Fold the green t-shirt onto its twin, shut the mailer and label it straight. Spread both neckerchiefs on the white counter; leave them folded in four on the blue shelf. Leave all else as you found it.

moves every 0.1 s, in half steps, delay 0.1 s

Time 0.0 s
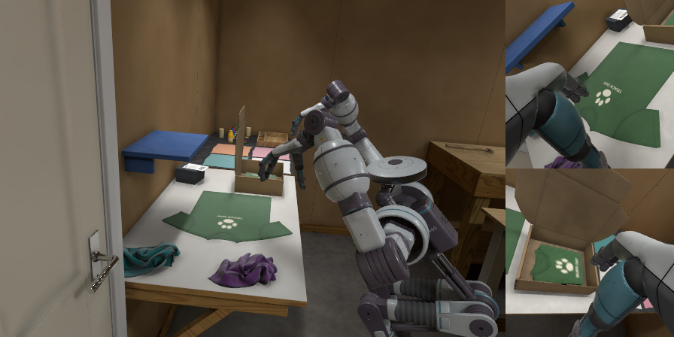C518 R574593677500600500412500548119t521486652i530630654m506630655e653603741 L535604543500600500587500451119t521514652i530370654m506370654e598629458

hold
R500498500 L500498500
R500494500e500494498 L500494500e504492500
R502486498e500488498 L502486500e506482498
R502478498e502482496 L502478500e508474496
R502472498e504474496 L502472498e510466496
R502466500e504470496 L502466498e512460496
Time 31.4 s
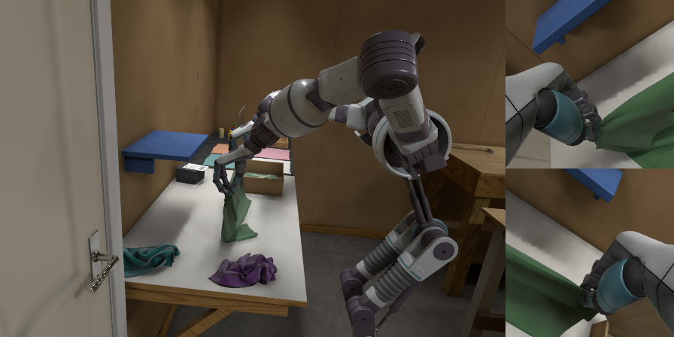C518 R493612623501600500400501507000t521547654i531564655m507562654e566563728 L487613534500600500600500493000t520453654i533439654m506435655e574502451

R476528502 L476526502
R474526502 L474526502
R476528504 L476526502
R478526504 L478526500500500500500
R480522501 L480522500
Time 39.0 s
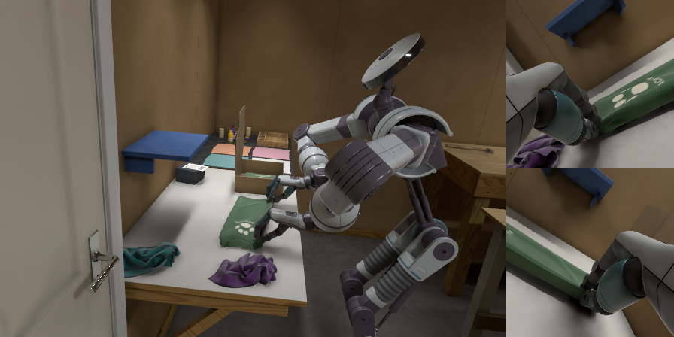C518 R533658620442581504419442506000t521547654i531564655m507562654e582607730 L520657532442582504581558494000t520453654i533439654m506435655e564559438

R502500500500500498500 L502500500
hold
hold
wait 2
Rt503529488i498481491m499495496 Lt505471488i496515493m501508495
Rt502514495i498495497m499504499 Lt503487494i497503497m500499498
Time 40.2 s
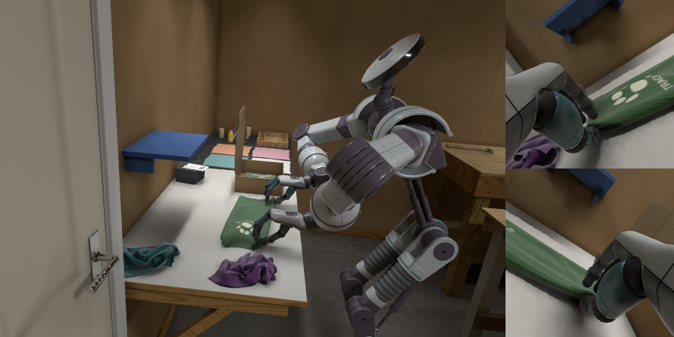C518 R534658620444583504418444506021t521538653i530580655m506578654e582607730 L521657532444583504583556494020t521462653i531422655m506421654e564558437

hold
hold
Rt500500501i500499500 Li500501500
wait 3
Rt500495500i500504500m500503500 L508490499t500503500i500497500m500497500
Rt499492500i500506500m500505500 L512488497t500505500i500495500m500495500
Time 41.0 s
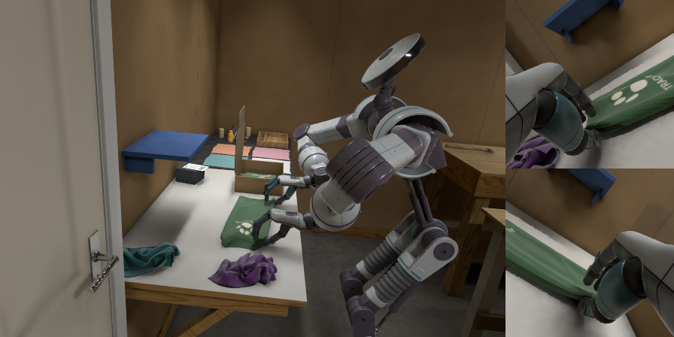C518 R534658620444583504418444506024t522536654i530580654m506581655e582607730 L521657532444583504583556494024t521464653i530420655m506420654e564558437

Rt499491500i500505500 Lt500505500i500495500m500495500
Rt500491500
hold
Rt500492501
hold
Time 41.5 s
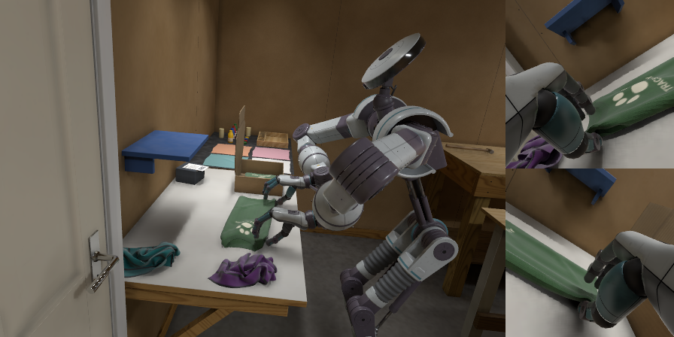C518 R533658620444583504418444506034t521532652i530586654m506586655e582607730 L522656532444583504583556494035t521470653i530414655m506414654e566557436

R500504500t500492501
R500504498 L498500498
R498504496t500492502 L496500496 B499499500
R496504494t500492502 L494500494500500498500 B498497500
R493506492 L494500494e502490500 B497496500
R493506492 L493500492 B496495500
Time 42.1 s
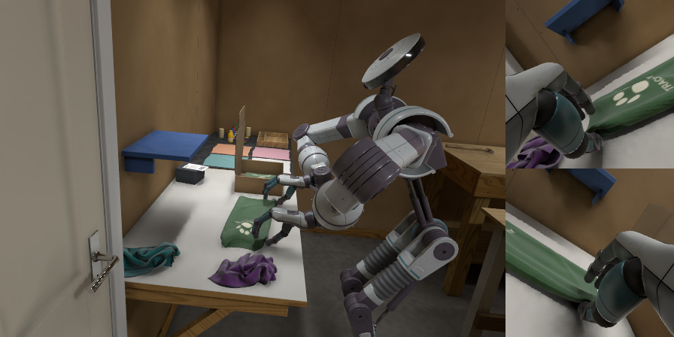C518 R533657620444583504418444506035t520531653i530586654m506586655e582607730 L522656532445583504583555494035t521470653i530414655m506414654e567557436

R491506491t501491501 L491500489 B496494500
R489506487e483502485 L489500485 B495493500
R487506483 L487500485 B494492500
R485506483 L485500483 B493491500
R485506481t502491502 L485500483 B493490500
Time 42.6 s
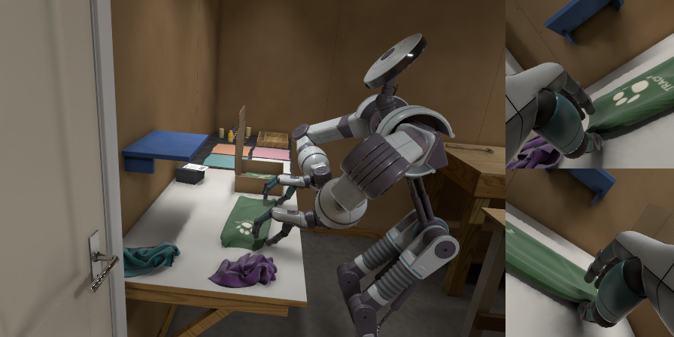C518 R533657620444583504418443506035t520531653i530586654m506586655e581608730 L522656532445583504583555494035t521470653i530414655m506414654e573555438

R484506479 L483498481 B492489500
R482506477 L482500479 B492488500
R480506477e476506476 L480500477 B492488501
R480506475t501490501e474504476 L480500475 B491487501
R478508474t501490501 L478500474 B490487500
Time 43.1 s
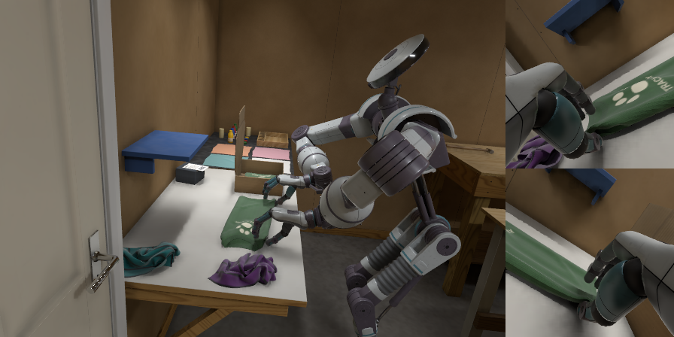C518 R533657620444582504418443506035t521531654i530586654m506586655e580610730 L522656532445583504583555494035t521470653i530414655m506414654e583553439

R478508474 L478498474e521488488 B490486500
R480508473 L478498476 B490486500
R478508474 L478500474 B490486500
R478508474 L478500474 B490486500
R478506472t501489501e478504472 L478502472 B490486500
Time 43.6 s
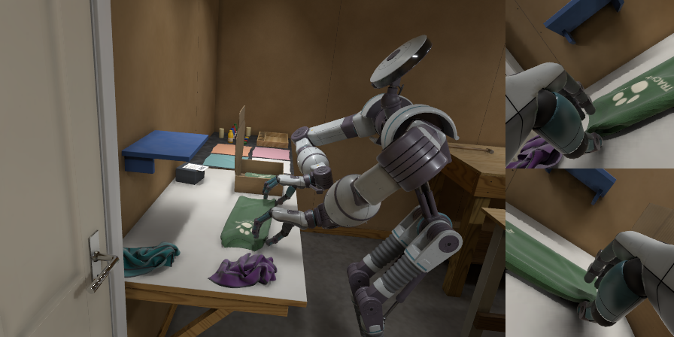C518 R533657620444583504418444506035t522531653i530586654m506586655e580612730 L522656532445583504583555494035t521470653i530414655m506414654e595551443

R478506472e476502472 L476500474 B490486500
R478508474e480504473 L478500474 B490486500
R480508473e482508473 L478502474 B490486500
R480508475 L478500476 B490487500
R480508475 L480500477 B491487500
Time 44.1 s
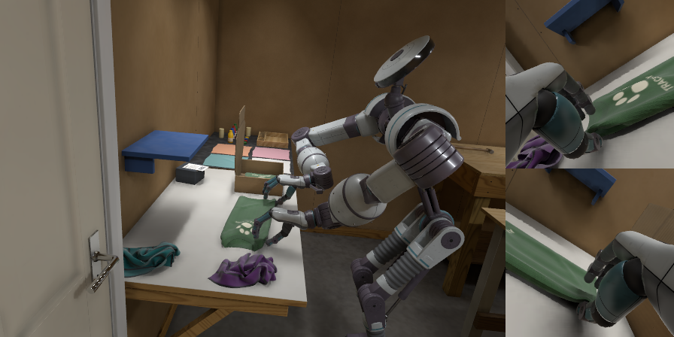C518 R534657620444582504418443506035t522530653i530586654m506586655e580612730 L522656532445583504583555494035t521470653i530414655m506414654e606550447

R480506477 L480500475 B491488500
R480506477 L482500477 B492488501
R482506479 L482500479 B492489500
R484508479t500490501e486500479 L483500481 B493490500
R487508481t499490501 L485500483 B493491500
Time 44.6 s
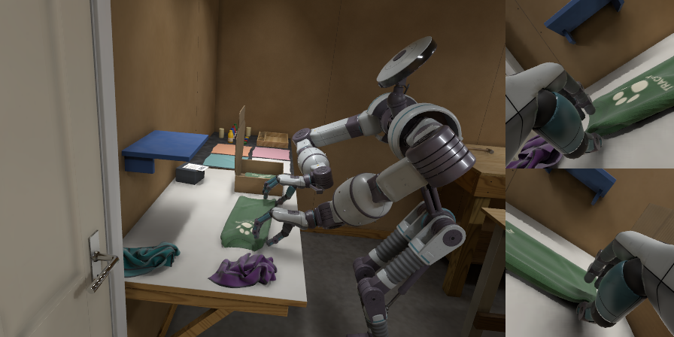C518 R533657620444582504418443506036t523530653i530586654m506586655e582614731 L522656532445583504583555494035t521470653i530414655m506414654e615550451

R487508483 L487502483 B494491500
R489508485t499491501 L489502485 B495492500
R491508489 L489500489 B495494500
R491508491 L489500491 B496495500
R493506490 L493502490 B497496500
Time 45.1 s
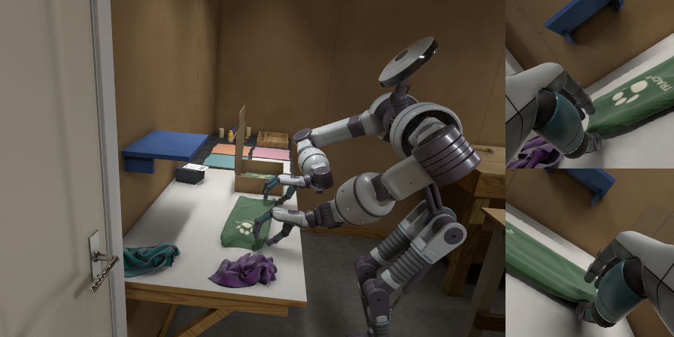C518 R534657620444582504418443506035t522530653i530586654m506586655e583614731 L522656532445583504583555494035t521470653i530414655m506414654e620550455

R496506494 L495500492e498494502 B498497500
R498508496 L496500496e496494502 B498498500
Rt499491501
Rt498491501
R500506500
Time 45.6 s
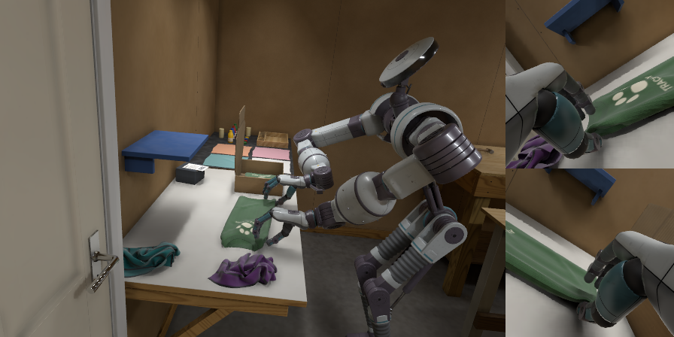C518 R534657620443582504418443506035t522530653i530586654m506586655e583614731 L522656532445583504583555494035t521470653i530414655m506414654e622550456

hold
hold
hold
R514490499500500498500t499488501i500502500m500503500 L514490499500500498500t500502500i500498500m500498500
R528480498500500494500 L528482498500500496500
R530474498502498494500m500502500 L526474496498504494500t500502500i500498500m500498500e567512477
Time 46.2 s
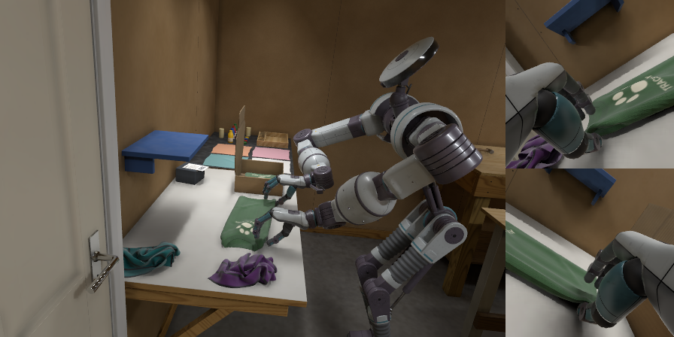C518 R534656620444583504417444506040t521526654i530586654m505587655e583614731 L523656532446584504584555494036t521470653i530414655m506414654e623550455

R522470498501494492500t501504499 L516472499497508492500e565510479
R514470499501492490500t501508499 L508472501497510492500e549498486
R504470500501488488500t501508499 L502472506497514490500e520462499
R498466500503484488500e496454526 L496470504497518488500e499432510
R496464500503480486500e496448532 L494466502495520486500e489414517
